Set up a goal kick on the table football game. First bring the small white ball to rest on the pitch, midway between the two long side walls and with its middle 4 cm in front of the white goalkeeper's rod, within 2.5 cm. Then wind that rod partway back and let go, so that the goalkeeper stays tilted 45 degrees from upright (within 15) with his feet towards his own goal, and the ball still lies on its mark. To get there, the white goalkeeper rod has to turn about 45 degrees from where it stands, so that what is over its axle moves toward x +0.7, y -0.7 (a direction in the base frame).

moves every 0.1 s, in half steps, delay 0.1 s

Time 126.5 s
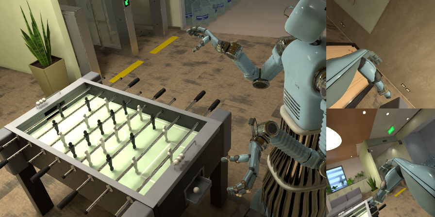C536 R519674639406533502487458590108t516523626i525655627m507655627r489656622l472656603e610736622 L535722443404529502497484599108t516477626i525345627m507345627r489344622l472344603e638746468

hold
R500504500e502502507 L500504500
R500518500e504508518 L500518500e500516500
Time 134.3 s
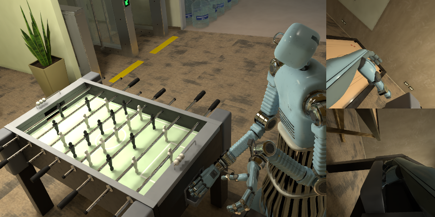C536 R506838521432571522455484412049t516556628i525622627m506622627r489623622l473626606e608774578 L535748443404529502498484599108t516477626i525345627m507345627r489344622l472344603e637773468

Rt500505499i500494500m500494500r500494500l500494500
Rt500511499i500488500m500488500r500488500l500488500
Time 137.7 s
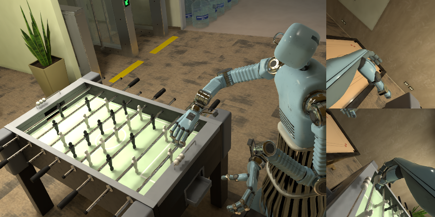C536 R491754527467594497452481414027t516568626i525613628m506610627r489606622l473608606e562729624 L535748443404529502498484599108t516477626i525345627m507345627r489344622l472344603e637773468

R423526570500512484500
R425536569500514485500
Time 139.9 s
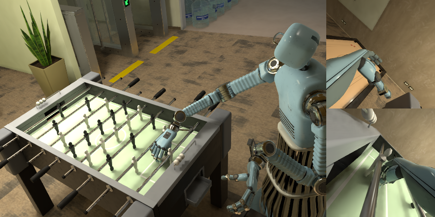C536 R465803551491600498436493423027t517568627i525613628m506609627r489606622l473608606e559740605 L535748443404529502498484599108t516477626i525345627m507345627r489344622l472344603e637773468

Rt500498500i500502500m500502500r500502500l500502500
Rt500496500i500504500m500504500r500505500l500505500
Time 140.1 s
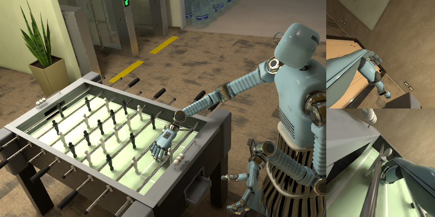C536 R465803551491600498436493423029t517567627i525615628m506610627r489606622l473608606e559740605 L535748443404529502498484599108t516477626i525345627m507345627r489344622l472344603e637773468

Rt500490500i500509500m500510500r500513500l500513499
Rr500513500
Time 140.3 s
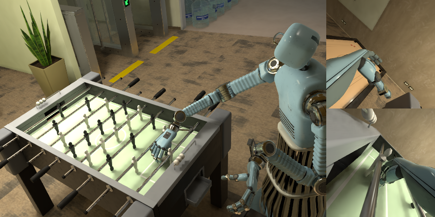C536 R465803551491600498436493423034t517564627i525617628m506612627r489609623l473611606e559740605 L535748443404529502498484599108t516477626i525345627m507345627r489344622l472344603e637773468

Rt500494500i500502499l500510500
Rt500499500
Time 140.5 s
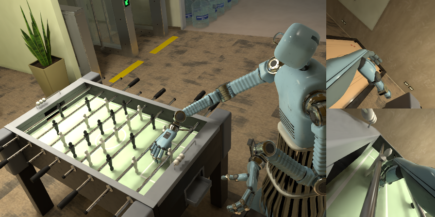C536 R465803551491600498436493423047t517558627i525623628m506619627r489619623l473620605e559740605 L535748443404529502498484599108t516477626i525345627m507345627r489344622l472344603e637773468

hold
Ri500499500
hold
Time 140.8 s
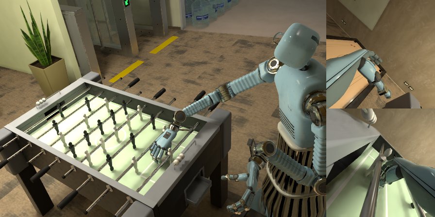C536 R465803551491600498436493423046t517558627i525621627m506620627r489621622l473624606e559740605 L535748443404529502498484599108t516477626i525345627m507345627r489344622l472344603e637773468

hold
R500480500
R502456499
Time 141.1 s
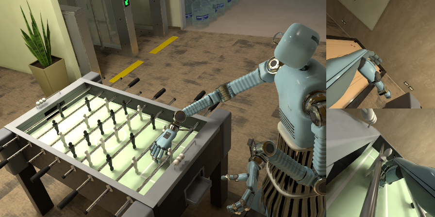C536 R465803551491600498436493423046t517558627i525620627m506620627r489621622l473624606e559740605 L535748443404529502498484599108t516477626i525345627m507345627r489344622l472344603e637773468

R504432499
R505414497e494458544
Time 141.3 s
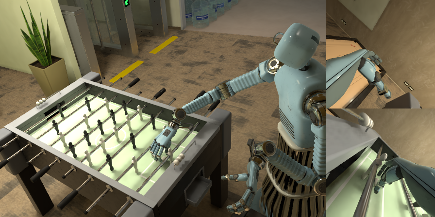C536 R466797550491600498436493423046t517558627i525620627m506620627r489621622l473624606e559738608 L535748443404529502498484599108t516477626i525345627m507345627r489344622l472344603e637773468

R505400495
R507398498498502499500
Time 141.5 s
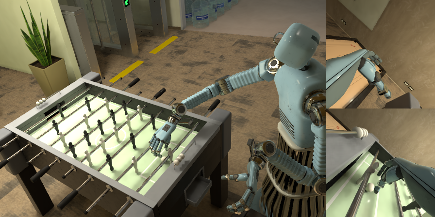C536 R466787550490600498436492423046t517558627i525620627m506620627r489621622l473624606e558734612 L535748443404529502498484599108t516477626i525345627m507345627r489344622l472344603e637773468

R511408511491510504500
R519420530483518510500
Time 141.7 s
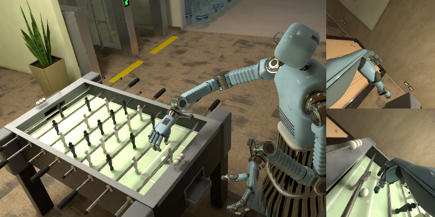C536 R467776550490599497435491424046t517558627i525620627m506620627r489621622l473624606e558729617 L535748443404529502498484599108t516477626i525345627m507345627r489344622l472344603e638773468

R535446553478524511500 L502498501
R547470571478526511500t500495500i500505500m500505500r500505500l500505500
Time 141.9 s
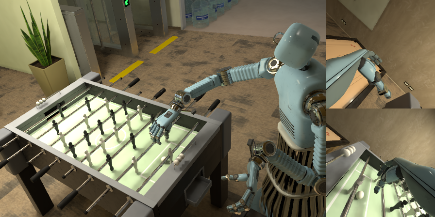C536 R469768554485598492430483431046t517558627i525620627m506620627r489621622l473624606e561727624 L535748443404529502498484599108t516477626i525345627m507345627r489344622l472344603e638773468

R555486581479526507500
R560492587480524505500
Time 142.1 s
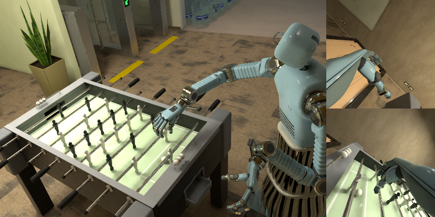C536 R474765562480597486424476440050t517556628i525623627m506623627r489623623l472626606e570728633 L535748443404529502498484599108t516477626i525345627m507345627r489344622l472344603e638773468

R561496589482524504500
R562498591485526500500r500501500
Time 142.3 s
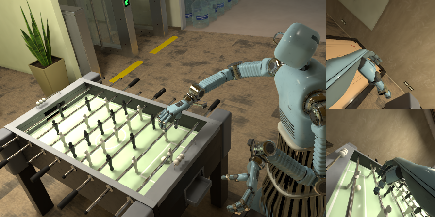C536 R481764571477595481419470449054t517554628i525625627m506625627r489625622l472628606e580729641 L535748443404529502498484599108t516477626i525345627m507345627r489344622l472344603e638773468

R563500589488526499500
R563500588490526499500 L500500500
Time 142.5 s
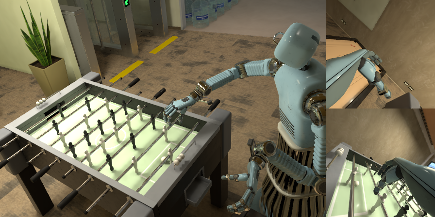C536 R487764580475594478415467459055t517554628i525625627m506625627r489626622l472628606e591731646 L535748443404529502498484599108t516477626i525345627m507345627r489344622l472344603e638773468

R566498586490526499500
R568498585490526499500
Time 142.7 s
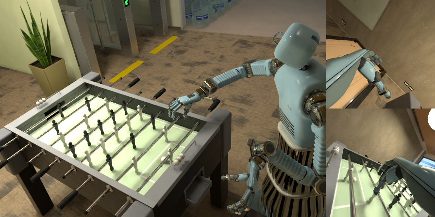C536 R494763589472593477412466468055t517554628i525625627m506625627r489626622l472628606e602733649 L535748443404529502498484599108t516477626i525345627m507345627r489344622l472344603e638773468

R571500583490526499500
R573500582490528499500
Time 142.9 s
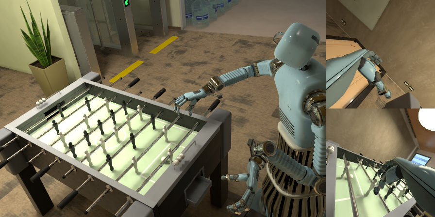C536 R502763598470592476409464478055t517554628i525625627m506625627r489626622l472628606e614734651 L535748443404529502498484599108t516477626i525345627m507345627r489344622l472344603e638773468

R576500580492528498500
R576502580492528498500
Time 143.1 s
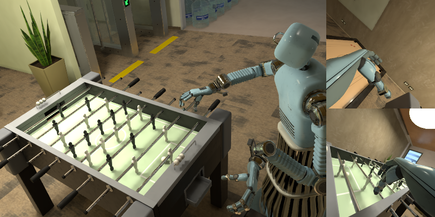C536 R510762606467591475407464489055t517554628i525625627m506625627r489626622l472628606e626736650 L535748443404529502498484599108t516477626i525345627m507345627r489344622l472344603e638773468

R577502577492528498500
R581502576494530498500
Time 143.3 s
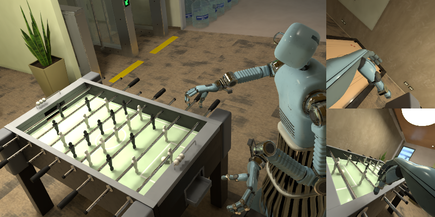C536 R518762614465591476407464500055t517554628i525625627m506625627r489626622l472628606e638737648 L535748443404529502498484599108t516477626i525345627m507345627r489344622l472344603e638773468

R584506574494530498500
R584512572492530498500
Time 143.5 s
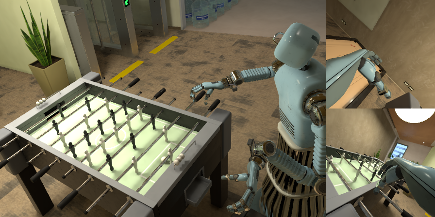C536 R526762622463590477407464510055t517554628i525625627m506625627r489626622l472628606e649738645 L535748443404529502498484599108t516477626i525345627m507345627r489344622l472344603e638773468

R583518570492532498500
R583524568492532498500
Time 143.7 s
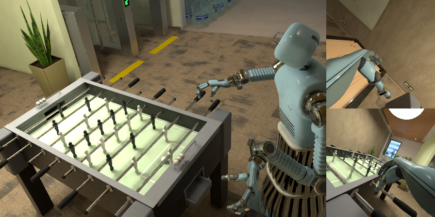C536 R535763629461589478409465522055t517554628i525625627m506625627r489626622l472628606e660737639 L535748443404529502498484599108t516477626i525345627m507345627r489344622l472344603e638773468

R580536565492534500500
R571548561490534499500
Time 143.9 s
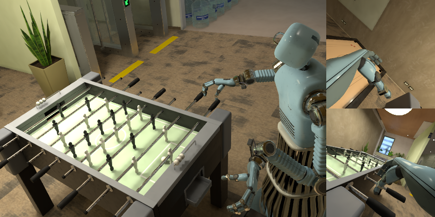C536 R543765636458589481412466533055t517554628i525625627m506625627r489626622l472628606e669738632 L535748443404529502498484599108t516477626i525345627m507345627r489344622l472344603e638773468

R544562543490532499500
R516572525489526501500
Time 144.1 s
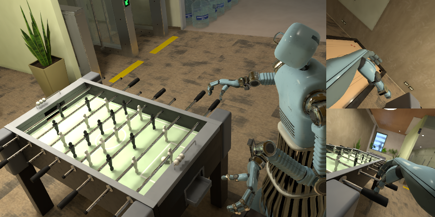C536 R550771642456588482417468545055t517554628i525625627m506625627r489626622l472628606e675740624 L535748443404529502498484599108t516477626i525345627m507345627r489344622l472344603e638773468

R494570509494516500500
R483560502498506499500
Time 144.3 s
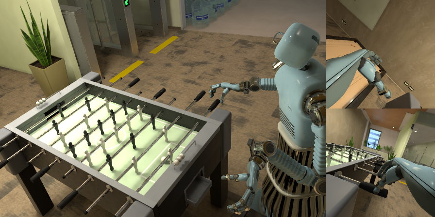C536 R551779644454587483422469554055t517554628i525625627m506625627r489626622l472628606e675747615 L535748443404529502498484599108t516477626i525345627m507345627r489344622l472344603e638773468

R482546499
R486532498
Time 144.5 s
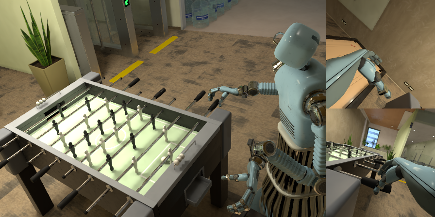C536 R548785644453587483422469555055t517554628i525625627m506625627r489626622l472628606e672751612 L535748443404529502497484599108t516477626i525345627m507345627r489344622l472344603e638773468

R494516498
hold
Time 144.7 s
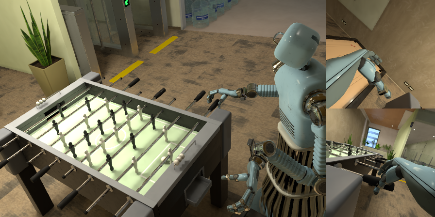C536 R547788644453587483422469555055t517554628i525625627m506625627r489626622l472628606e670754611 L535748443404529502498484599108t516477626i525345627m507345627r489344622l472344603e638773468

R500500500
hold
Rt500506500i500494501m500494501r500494500l500494500
Rt500512499i500488501m500488501r500488500l500488500
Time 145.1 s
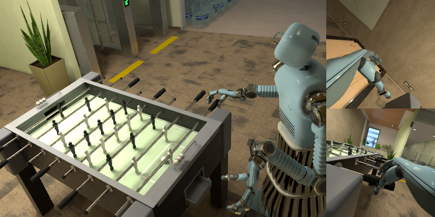C536 R547788644454587483422469555055t517554628i525625627m506625627r489626622l472628606e670754611 L535748443404529502498484599108t516477626i525345627m507345627r489344622l472344603e638773468

Ri500488500m500488500r500488500l500488500
Rt500510500i500488500m500488500r500488500l500489500
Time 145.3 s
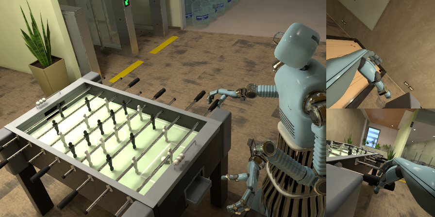C536 R547788644454587483422469555044t517559628i525620628m506620627r489620622l473622606e670754611 L535748443404529502498484599108t516477626i525345627m507345627r489344622l472344603e638773468

Rt500505501i500495500m500495500r500495500l500495500
Rt500499500i500500499m500501500r500494500l500495500
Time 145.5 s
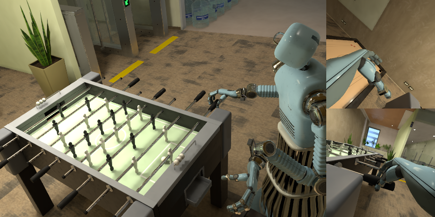C536 R547788644454587483422469555030t517565627i525612627m506612627r489613622l472615606e670754611 L535748443404529502498484599108t516477626i525345627m507345627r489344622l472344603e638773468

Rt500500499i500501500m500502500
R499498502496500493500t500503498i500498499m500500499
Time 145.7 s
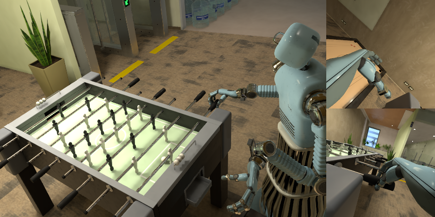C536 R547788644454587483422469555028t517566628i525611628m506610628r489610623l472612606e670754611 L535748443404529502498484599108t516477626i525345627m507345627r489344622l472344603e638773468

R498498501490500485500t500507498i499496499m500498499
R495498503485500479500t500509499i499495499m500497499
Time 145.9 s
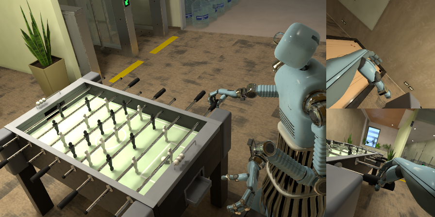C536 R547788644455588482422471555029t517565627i525611627m506612627r489608623l472610606e670753612 L535748443404529502498484599108t516477626i525345627m507345627r489344622l472344603e638773468

R495498505482500476500t500512498i499493499m500497499r500497499
R495498505482500474500
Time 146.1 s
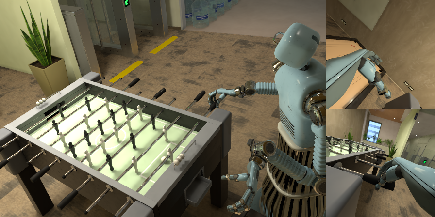C536 R547788644462590477420481556027t516567626i524610627m506610627r489608623l472610606e668752616 L535748443404529502498484599108t516477626i525345627m507345627r489344622l472344603e638773468

R495498505483500473500t501513498i500491499m500494500l500496500
R492500506481500472500t501511498
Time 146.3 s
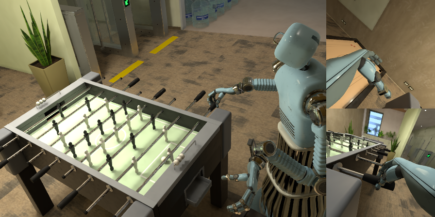C536 R547788644471591470418492557025t516568626i524609627m506610626r489608623l472610606e666750622 L535748443404529502498484599108t516477626i525345627m507345627r489344622l472344603e638773468

R492500506481502472500i500492499m500495500l500499500
R495500505481502472500t500510498i499494499m500497499l500499500
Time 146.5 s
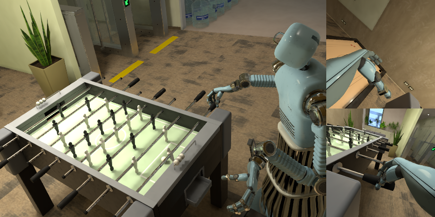C536 R547788644481591464418505557025t516568627i525609627m506609627r489608622l472609606e662747629 L535748443404529502498484599108t516477626i525345627m507345627r489344622l472344603e638773468

R495500505481500472500t500509498i499495499r500498500
R495502505483500473500t500507499i499496500l500499500
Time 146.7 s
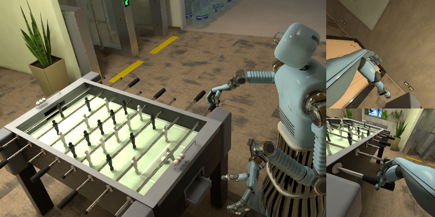C536 R546788644490590457420518557025t516567627i525608627m506609627r489608622l472609606e657744635 L535748443404529502498484599108t516477626i525345627m507345627r489344622l472344603e638773468

R495502505483500473500m500498500
R495500503485500477500t501509499i500495500m500497500
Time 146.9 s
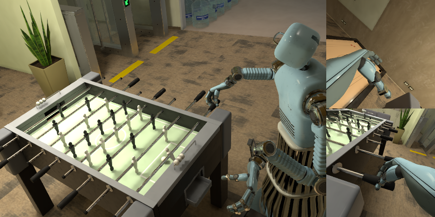C536 R546788644499587450422531555025t516567626i525609627m506609627r489608623l472609606e652741640 L535748443404529502498484599108t516477626i525345627m507345627r489344622l472344603e638773468

R497500503490500483500i500494499
R498500501494500490500i500495499m500497499
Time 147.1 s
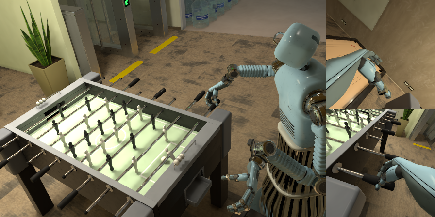C536 R546788644507583445425541552025t516567627i525609628m506609627r489608623l472609606e647739644 L535748443404529502498484599108t516477626i525345627m507345627r489344622l472344603e638773468

Rt500507499
Ri499496499
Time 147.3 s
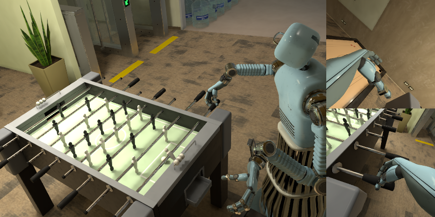C536 R546788644511581443427546551025t517567627i525609627m507609627r489608623l472609606e645738646 L535748443404529502498484599108t516477626i525345627m507345627r489344622l472344603e638773468

Rt500506499m500498499
hold
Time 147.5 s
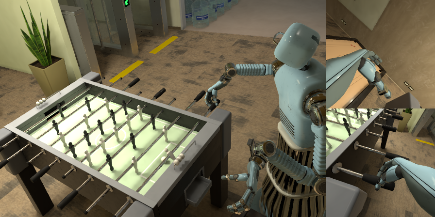C536 R546788644511581443427546551025t517567627i525609627m507609627r489608623l472609606e645738646 L535748443404529502498484599108t516477626i525345627m507345627r489344622l472344603e638773468

Rt500503500i500498500m500499500r500499500l500499500
Rt500501500i501500500m500499500r500501500l501500500
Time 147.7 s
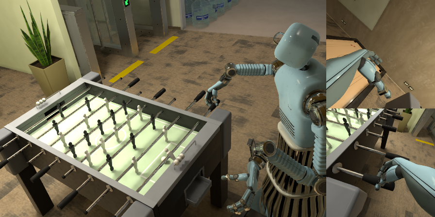C536 R546788644511581443427546551026t516567627i525609627m507609627r489608623l472609606e645738646 L535748443404529502498484599108t516477626i525345627m507345627r489344622l472344603e638773468

Rt500498500i500502500m500502500r500502500l500502500
Rt500496500i500504500m500504500r500504500l500505500
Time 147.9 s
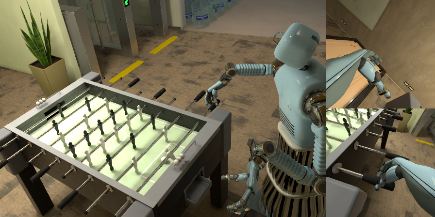C536 R546788644511581443427545551027t516566627i525609627m507609627r489609623l473609606e645738646 L535748443404529502498484599108t516477626i525345627m507345627r489344622l472344603e638773468

Rt500491500i500511500m500510500r500512500l499514500
Rt500491500i500510500m500510500
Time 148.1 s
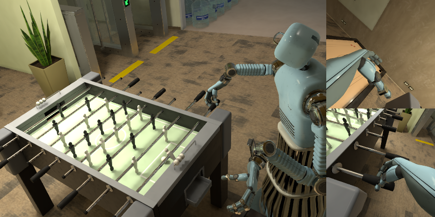C536 R546788644511581443427545551032t516563627i525612627m507612627r489611623l473613606e645738646 L535748443404529502498484599108t516477626i525345627m507345627r489344622l472344603e638773468

Rt500495500m500507500
Rr500503499
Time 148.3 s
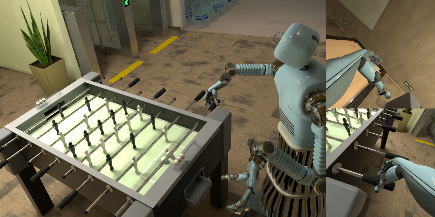C536 R546788644511581443427545551045t516558627i525620628m507619627r489620623l472622606e645738646 L535748443404529502498484599108t516477626i525345627m507345627r489344622l472344603e638773468

R500490506t500489500i500511500m500511500r500511499l500510500
R502476517t500486500i500514500m500514500r500514500l500515500
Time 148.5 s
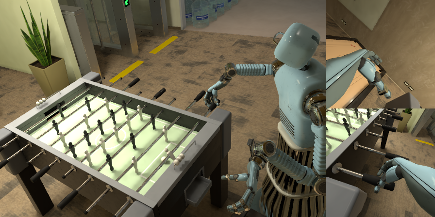C536 R546788644511581443427545551046t516558627i525621627m507621627r489621623l472624606e645738646 L535748443404529502498484599108t516477626i525345627m507345627r489344622l472344603e638773468

R502458530r500512500
R501440542
